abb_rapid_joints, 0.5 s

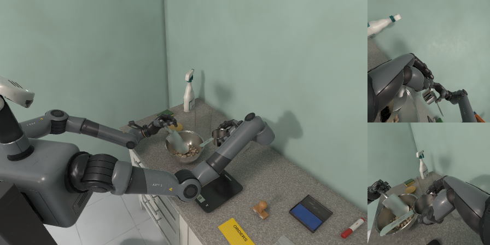R joints 20 57 42 66 88 -103 -3, 487 -583 192, 4 74 -67, 100 -1 4, 67, tips 17 4 124, 27 84 125, 6 91 125, -16 83 121. L joints 80 5 -94 71 97 44 78, 513 -347 213, -36 -88 31, -93 31 -18, 0, tips 17 -42 123, 24 -54 124, 6 -51 125, -13 -51 121. Torso joints 690. Camera -339 -554 874, 78 14 -61, 17 -98 0
T_ROB_R: MoveAbsJ [19.7,56.9,42.2,66.3,88.0,-103.4,-2.6], vmax, fine, tool0;
T_ROB_R: g_MoveTo 66.8;
T_ROB_R: Set_thumb [17.2,3.9,124.0];
T_ROB_R: Set_index [26.9,83.8,124.8];
T_ROB_R: Set_middle [5.6,90.6,124.8];
T_ROB_R: Set_ring [-15.8,83.1,121.3];
T_ROB_L: MoveAbsJ [79.7,5.1,-93.7,71.2,97.4,43.9,77.9], vmax, fine, tool0;
T_ROB_L: g_MoveTo 0.0;
T_ROB_L: Set_thumb [16.7,-42.2,122.9];
T_ROB_L: Set_index [24.1,-54.2,124.3];
T_ROB_L: Set_middle [5.6,-50.6,124.5];
T_ROB_L: Set_ring [-12.9,-51.2,121.1];
Set_torso [690.0];

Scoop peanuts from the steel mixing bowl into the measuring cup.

T_ROB_R: g_MoveTo 52.0;
T_ROB_R: Set_thumb [17.8,24.1,123.2];
T_ROB_R: Set_index [29.9,76.8,124.6];
T_ROB_R: Set_middle [3.6,77.7,123.8];
T_ROB_R: Set_ring [-18.8,81.1,121.4];
T_ROB_L: Set_thumb [16.7,-43.7,122.5];
T_ROB_L: Set_index [24.2,-52.4,124.4];
T_ROB_L: Set_middle [5.6,-50.4,124.8];
T_ROB_L: Set_ring [-12.7,-51.3,121.1];
